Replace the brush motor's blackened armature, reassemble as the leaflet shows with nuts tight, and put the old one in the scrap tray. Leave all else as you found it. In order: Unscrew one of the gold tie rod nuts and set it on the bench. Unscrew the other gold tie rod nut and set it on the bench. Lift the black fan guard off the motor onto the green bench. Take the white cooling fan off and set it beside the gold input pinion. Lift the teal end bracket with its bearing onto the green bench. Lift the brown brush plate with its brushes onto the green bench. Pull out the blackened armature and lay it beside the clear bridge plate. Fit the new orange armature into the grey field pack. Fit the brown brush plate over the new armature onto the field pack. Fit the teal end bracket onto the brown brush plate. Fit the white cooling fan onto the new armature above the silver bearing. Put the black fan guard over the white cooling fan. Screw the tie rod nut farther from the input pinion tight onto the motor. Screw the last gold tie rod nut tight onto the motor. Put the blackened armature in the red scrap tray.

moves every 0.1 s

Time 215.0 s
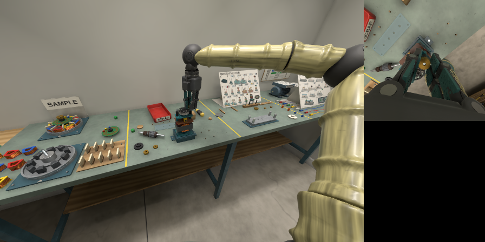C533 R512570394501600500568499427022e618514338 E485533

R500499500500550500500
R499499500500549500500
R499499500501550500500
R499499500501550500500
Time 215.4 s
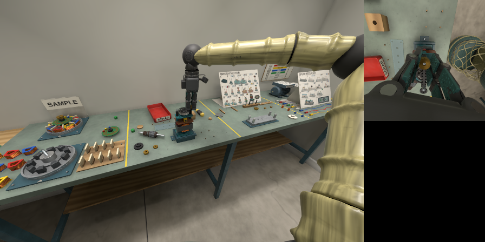C533 R512570394501600499498499400022e616507334 E485533

R499499500501550499500
R499499500501550499500
R499499500501550500500
R499499500501550500500
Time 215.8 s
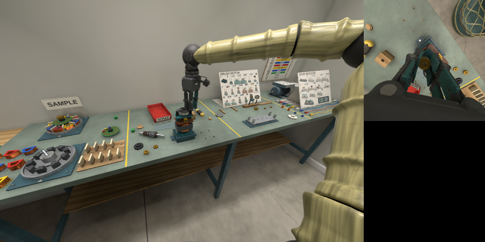C533 R512570394501600499429500430022e612498330 E485533

R499499500501547499500
R499499500501539499500
R500499500501530499500
R500499500501526500500
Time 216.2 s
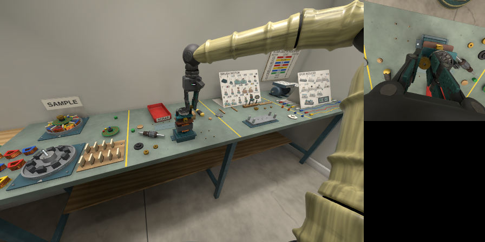C533 R513570394501600499402501482022e608491325 E485533

R499499500501525499500
R499499500500525499500
R499499500500524500500
R499499500501518500500
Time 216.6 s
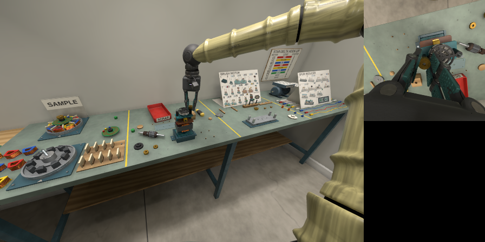C533 R512571394501600499401501516022e604486322 E485533

R499499500500512499500
R499499500500509499500
R500499500500508500500
R500499500501509500500
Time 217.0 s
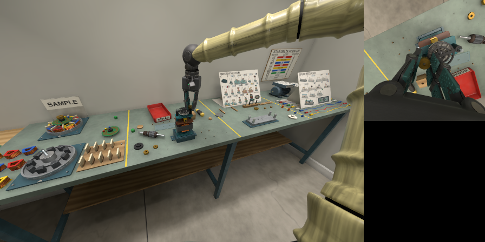C533 R513571394501600499406501534022e602484320 E485533

R500499500501509500500
R499499500500509500500
R499499500500509500500
R500500500500500500500
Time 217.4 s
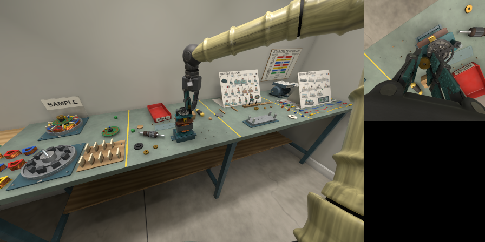C533 R513571394501600499411501546022e600483319 E485533

hold
hold
hold
hold
R500500499500499500520
